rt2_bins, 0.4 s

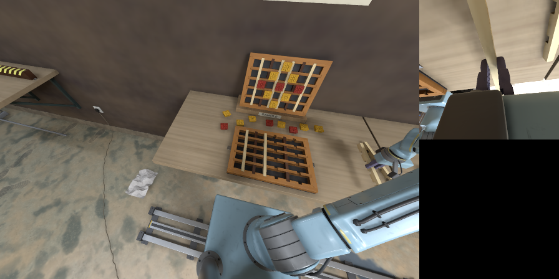R 454 -445 68, 0 -1 -100, 0 -100 1, 13. Base. Camera 11 202 657, 57 14 -81, 24 -97 0

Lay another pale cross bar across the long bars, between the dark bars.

0 126 196 137 128 130 128 255 128 128 128
